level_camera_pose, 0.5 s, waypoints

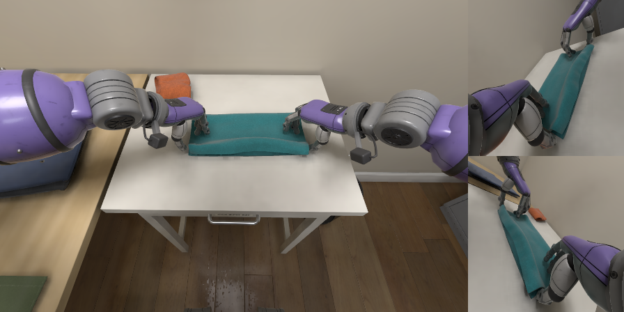R 162 409 331, -15 97 17, -64 -22 74, 49, tips 9 9 124, 21 84 126, 4 62 125, -12 78 122. L -94 405 327, 5 100 5, -63 7 -77, 47, tips 9 -9 124, 20 -80 129, 4 -62 125, -12 -78 122. Base. Head 0 56. Camera 1216, 0 83 56, 100 0 0
R540602333485597517436478574049t500500500i500500500m500500500r500500500 L476601332505600505437507423047t500500500i500500500m500500500r500500500 B500500500 E500500

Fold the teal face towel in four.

R544593332485597517436478574049t500499500i500499500r499500500 L481591332503600504429505430054t506495501i501494496m500482500r500499500 E499500
